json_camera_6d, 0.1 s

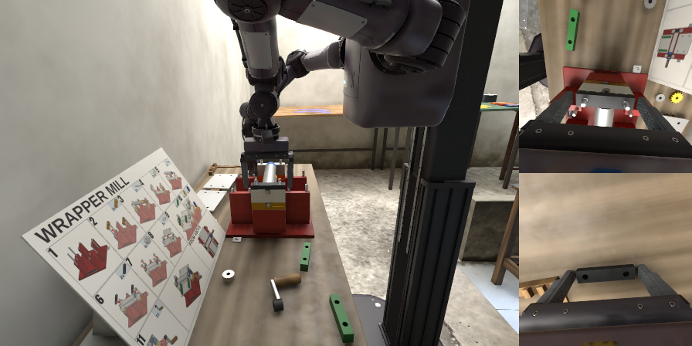R -20 23 1196, 4 94 34, -16 34 -93, 105. L 22 27 750, 4 94 34, -100 2 9, 105. Base. Camera 440, -4 -94 -34
{"right": {"position": [-0.020, 0.023, 1.196], "rotation": [0.986, 0.019, -0.164, -0.161, 0.342, -0.926], "gripper": 0.105}, "left": {"position": [0.022, 0.027, 0.750], "rotation": [-0.075, 0.342, -0.937, -0.996, 0.016, 0.085], "gripper": 0.105}, "base": [0.000, 0.000, 0.000]}

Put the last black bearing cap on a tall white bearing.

{"right": {"position": [-0.020, 0.023, 1.196], "rotation": [0.986, 0.018, -0.165, -0.161, 0.341, -0.926], "gripper": 0.079}, "left": {"position": [0.023, 0.027, 0.750], "rotation": [-0.075, 0.342, -0.937, -0.996, 0.016, 0.085], "gripper": 0.105}, "base": [0.000, 0.000, 0.000]}
